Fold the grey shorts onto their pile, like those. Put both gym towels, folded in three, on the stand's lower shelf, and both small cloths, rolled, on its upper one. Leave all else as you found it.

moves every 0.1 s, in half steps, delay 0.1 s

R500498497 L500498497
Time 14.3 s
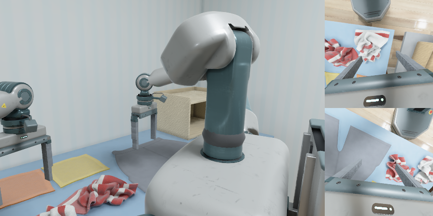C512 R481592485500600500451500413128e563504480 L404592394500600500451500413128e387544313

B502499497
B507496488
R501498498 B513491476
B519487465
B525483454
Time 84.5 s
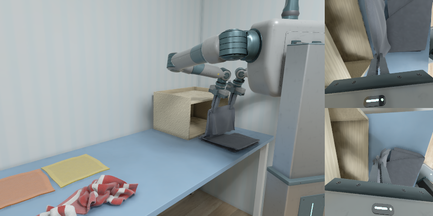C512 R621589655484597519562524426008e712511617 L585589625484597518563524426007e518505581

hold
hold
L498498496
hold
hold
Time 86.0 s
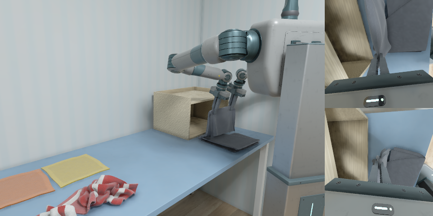C512 R623592654483596520562526426008e714511616 L586592623483596520562527426007e519507581

R527538466511500509500 L527536466509500507500
R529536464511500509500 L529534464511500509500
R529532464511500509500 L530532462511500509500
R530530462511500509500 L528532461511500509500
R531530461509500507500 L530530462511500509500
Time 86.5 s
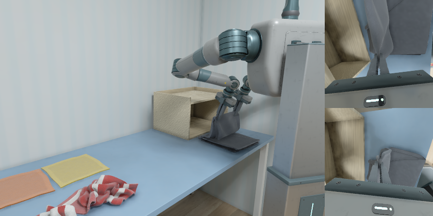C512 R629600647477593527560535428008e724517611 L592600616477594527560535428007e526514583

R531530461509500507500 L530530460511500509500
R531530461509500507500 L531528461511500509500
R530530462511500509500 L528530461511500509500
R528530461511500509500 L527530463511500509500
R528532461511500509500 L530532462511500509500
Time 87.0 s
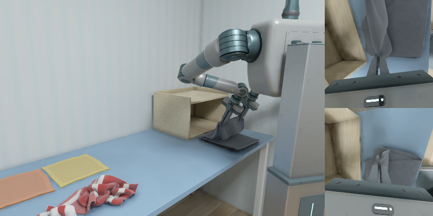C512 R635607640472590534558544431008e734523604 L598607609472590534558544431007e535521584

R528530461511500509500 L528532461510500510500
R529532464513500510500 L530532462511500509500e565522508
R529530464513500510500 L529532464513500510500e571510513
R529532464513500510500 L529530464513500510500e571512511
R530530462511500509500 L527530463513500510500e570524502
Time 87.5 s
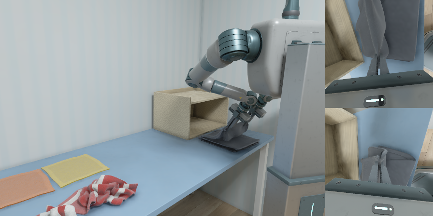C512 R641614632466585541554553435008e743530595 L605614602466585541555553435007e547528585

R528530461511500509500 L528530461511500509500e571522501
R530530460511500509500 L528530461510500510500e576516502
R530530460509500507500 L528530461508500509500e574518497
R532530459509500507500 L530528460509500507500e569526491
R531528461509500507500 L531528458509500507500
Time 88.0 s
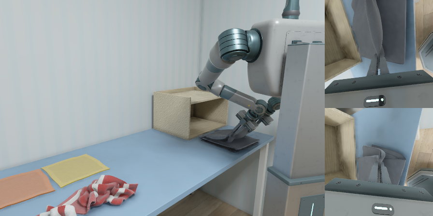C512 R648621625461579547551561439008e752536585 L611620594460579547551561439007e562532586

R531526461509500507500 L532528459509500507500
R530524462509500507500 L531524461509500507500
R521516471 L522516472
L511508483
hold
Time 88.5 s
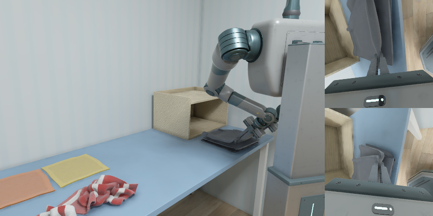C512 R654626618457575551548567443008e758539575 L617626587457574551548567443007e575539582

hold
R498498499
hold
hold
R502498494502500501496 L503498493502500501505
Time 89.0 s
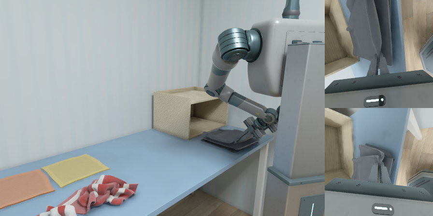C512 R654626618457574551548567443008e759539574 L617626587457574551548567443007e575540582

R505500491503500502509 L506500489503500502510
R506500489
hold
R501498496502500501497 L501498496
R500498497
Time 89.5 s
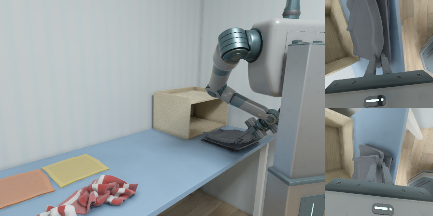C512 R655626617456573552547568444015e760540572 L618626586456573552547568444017e577541581

hold
hold
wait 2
R500498497500500500503 L497498498
hold
R498498499501500498497
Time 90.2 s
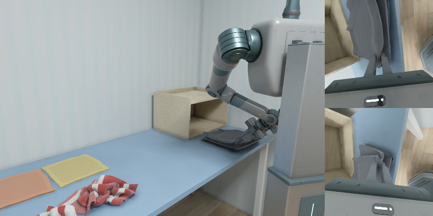C512 R655626617456573552547568444016e760540572 L618626586456573552547568444017e577541581

hold
hold
R500496497500500500500
hold
hold
R498498499500500500503
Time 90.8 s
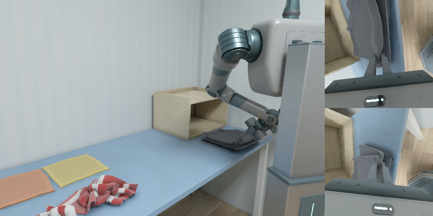C512 R655626617456573552547568444014e760540572 L618626586456573552547568444017e577541581

hold
R498498499500500500497
hold
hold
R500498497
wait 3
R500498497500500500503
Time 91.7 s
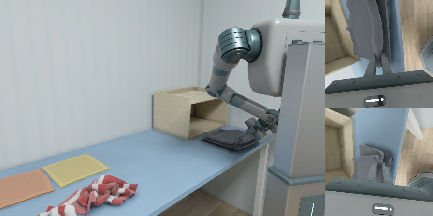C512 R655626617456573552547568444015e760540572 L618626586456573552547568444017e577541581

hold
hold
R498498499500500500497
hold
hold
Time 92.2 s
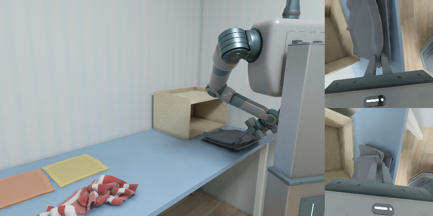C512 R655626617456573552547568444015e760540572 L618626586456573552547568444017e577541581

hold
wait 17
R498496496501500498511 L500498497500500500509
hold
R501494493500500500517 L501494496500500500506
R507486488498500499500 L507486488
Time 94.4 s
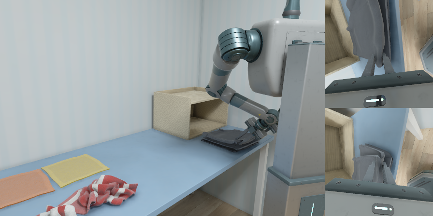C512 R655626617456573552547568444032e760540572 L618626586456573552547568444032e577541581

R516476480497500498500 L516476480498500499500
R524464470 L524464470497500498500
R529458464495500496504 L529456464495500496504
R528452461495500496500 L529452464497500495500
R526448464494500495509 L526448464495500493508e518476512
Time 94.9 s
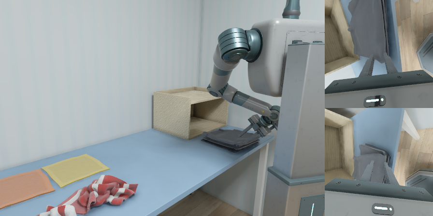C512 R659620612457575551548566443036e764536571 L622620581457575551548566442036e579540581

R521444471489500491500 L521446471489500491500e505464519
R516440480484500485507 L516440477483500486508e492444529
R511438483479500481500 L514438483478500483500e478428537
R508436483478500480508 L510436485477500481508e474420538
R508434483477500481500 L507436485477500481500e467424535
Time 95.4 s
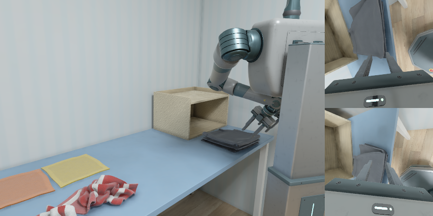C512 R663609607464583543553556437060e767527573 L627609576464583543553556436060e579532585

R508438483477500481500 L507438485478500483500e466428529
R507454488 L506454489e474450520
L503474493492498494500e487472510
hold
R500496497498500499500 L500496497
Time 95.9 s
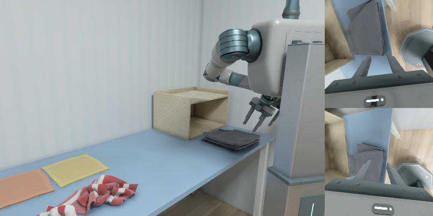C512 R665599605472590533558543431060e766519579 L628599574473591532558542431060e574519591

hold
hold
hold
hold
hold
R497498498 L497500498
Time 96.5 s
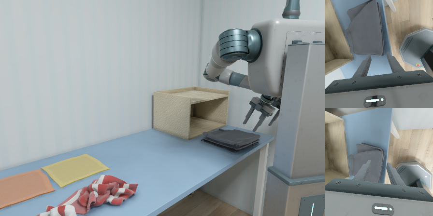C512 R665599605473591532558542430060e766519580 L628599574472591532558542431060e574519591

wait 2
B500501500
B498504502
R498498496 B495510504
B493515506
B491520508
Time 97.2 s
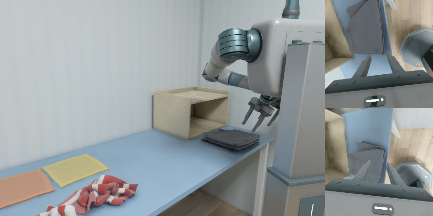C512 R662600604472591532558542431060e763519580 L625600573472591532559542431060e571519589

B488525511
B486530512
B484534514
B482538516
B480542518
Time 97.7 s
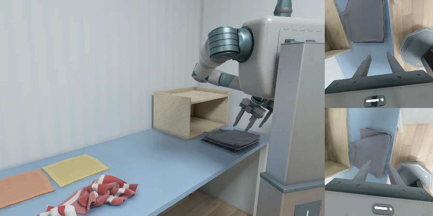C512 R643599594471591531562542434060e747519575 L608599561471591531562542434060e555519577

B478546519
B476549520
B474553522
B473556523
B472559524
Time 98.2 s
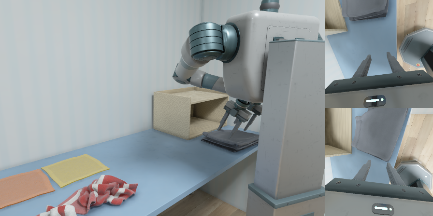C512 R612599576469591528567542438060e718519565 L579599540468591528567542439060e527519553

B470560525
B469562526
B469564527
B468566528
B467567528
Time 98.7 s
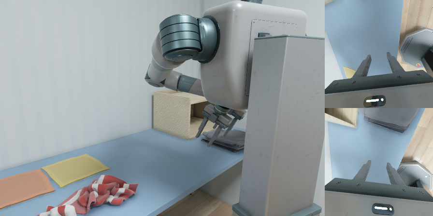C512 R579599552466591525572542445060e682519549 L549599514466591526572542445060e493519519

B467567528
B467567528
B467566528
B468565527
B469564527
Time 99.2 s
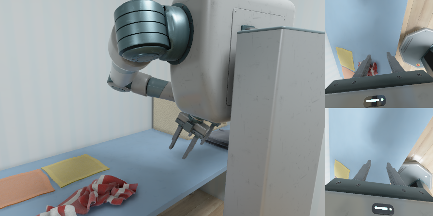C512 R538599516464591521578542453060e645519528 L513599475463591521578542454060e459519477

B469564526
B470562526
B471559525
B472557524
B474554522
